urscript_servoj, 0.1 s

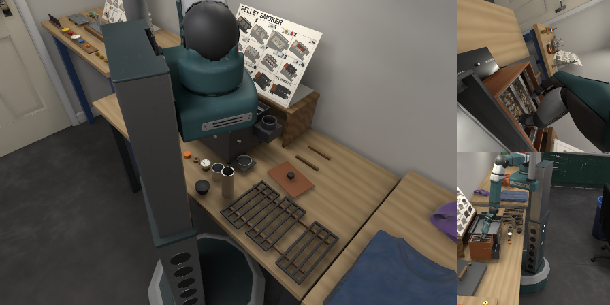R joints -82 76 92 -35 -41, 155 584 924, 43 20 -88, -40 92 2, 26, tips 17 18 125, 17 74 126, 7 43 68. Torso joints 923. Base. Camera -118 -568 1658, 26 66 -70, 93 -36 1
servoj([-1.4279, 1.3272, 1.6092, -0.6028, -0.7185])
rq_move(186)
set_thumb([0.017, 0.018, 0.125])
set_index([0.017, 0.074, 0.126])
set_middle([0.007, 0.043, 0.068])
set_torso([0.923])
set_base([0.000, 0.000, 0.0000])

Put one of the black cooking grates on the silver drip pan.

servoj([-1.4062, 1.2241, 1.7419, -0.6363, -0.6960])
rq_move(185)
set_thumb([0.016, 0.018, 0.125])
set_index([0.016, 0.075, 0.126])
set_middle([0.007, 0.043, 0.072])
set_base([0.000, 0.000, 0.0003])
